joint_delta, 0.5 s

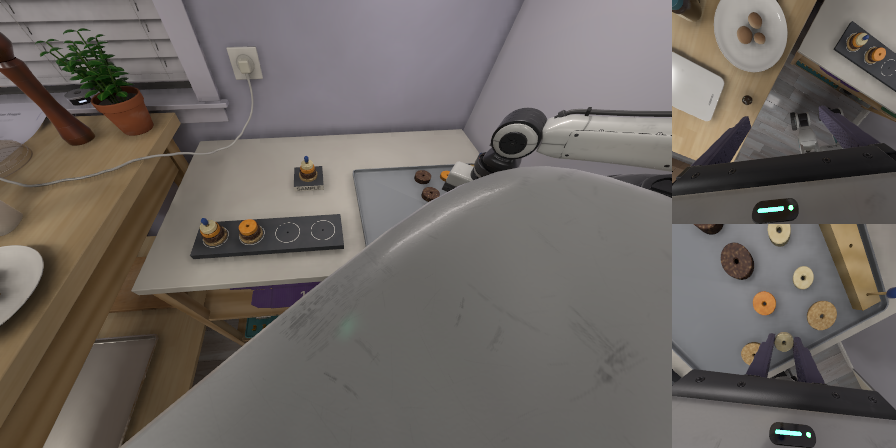R joints 82 124 -102 132 81 -74 86, 181 -485 44, 0 0 -100, -98 -22 0, 34. L joints 133 47 -110 99 120 -98 49, 427 242 317, 0 0 -100, 0 -100 0, 128. Torso joints 330. Base. Head -42 53. Camera 124 -49 510, 45 -40 -80, -67 -74 0

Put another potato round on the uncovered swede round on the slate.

R508293589504539417705498 B500500500 E501500
